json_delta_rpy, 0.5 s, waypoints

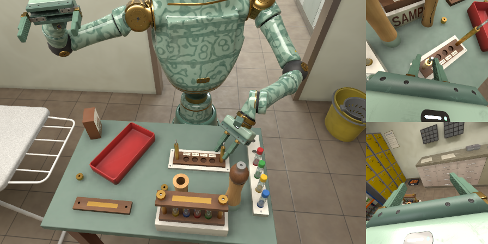R 414 -445 510, 99 -1 -13, -1 -100 -2, 110. L 538 -20 80, 35 -61 -71, -87 -50 0, 30. Base. Camera 1015 -212 808, -66 9 -75, 16 99 -3

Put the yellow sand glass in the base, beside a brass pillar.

{"right": {"position": {"x": 0.1, "y": -0.1, "z": 0.0}}, "left": {"position": {"x": -10.5, "y": 35.5, "z": 50.7}, "rotation": {"roll": -0.4, "pitch": -0.2, "yaw": 2.7}, "grip": 0.33}, "base": {"forward": 0.0, "left": -0.1, "turn_left": 0.0}}
